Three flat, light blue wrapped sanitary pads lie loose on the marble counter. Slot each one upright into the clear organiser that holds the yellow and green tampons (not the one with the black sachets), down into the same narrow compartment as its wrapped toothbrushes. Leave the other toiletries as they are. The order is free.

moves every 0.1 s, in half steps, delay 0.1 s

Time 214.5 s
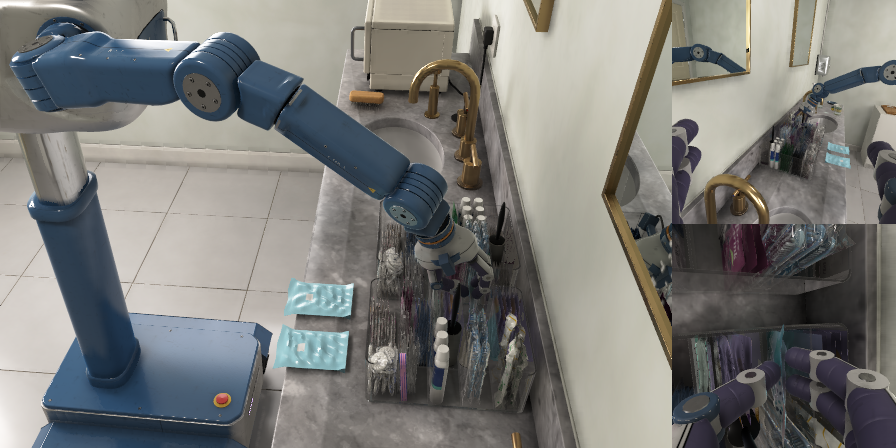C538 R555682442545588514589456492003t500489646i512509646m488508645e454596459 L532606621525506403403497475126t500575645i512426647m488426647e439574657

hold
hold
Rt500507497i500495498m500494498
R466524512503500506500t500503499i500498499m500498499
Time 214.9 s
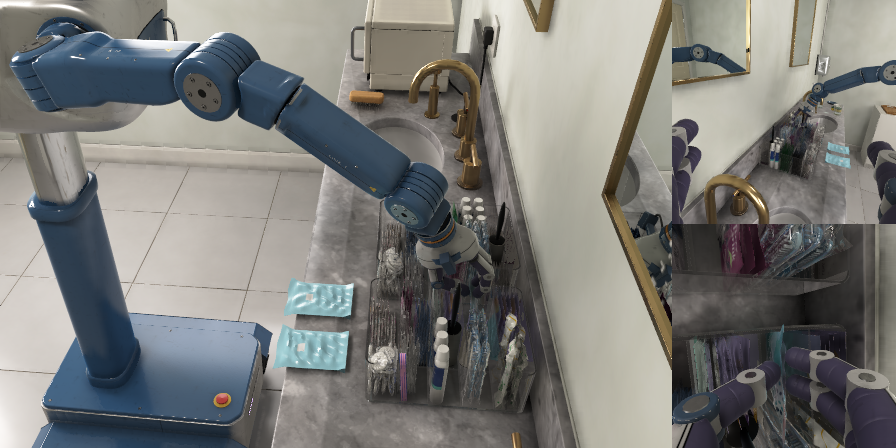C538 R556682442545588514589455492003t500489646i512509646m488508645e454596460 L532606621525506403403497475126t500575645i512426647m488426647e439574657

R471524514500502503500t500499500i500501500m500501500
R476524513497504503500t500497500i500503500m500503500
R482524513493504504500t500495500i500505500m500504500
R483526515489506503500t500493500i500506500m500507500
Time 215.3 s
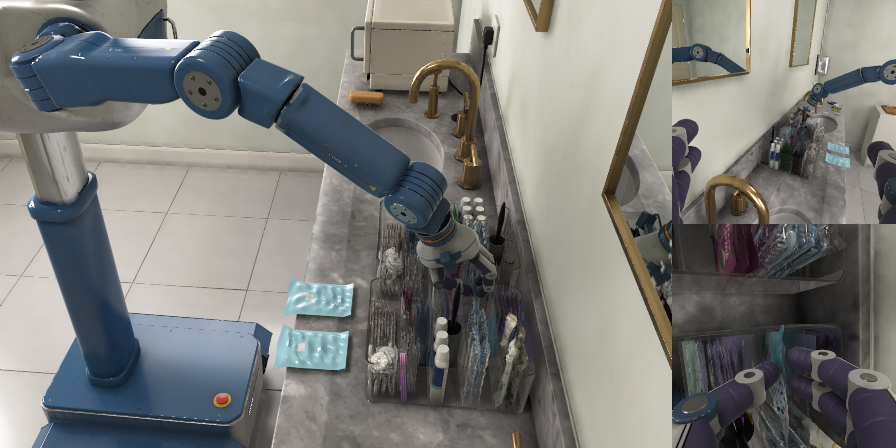C538 R557682442548587511588453491007t500487646i512511647m488511646e455597461 L532606621525506403403497475126t500575645i512426647m488426647e439574657

R482526513489508503500t500495500m500505501
R478524512492506503500t500498500m500503501
R473522513493504504500
R469520512497504506500
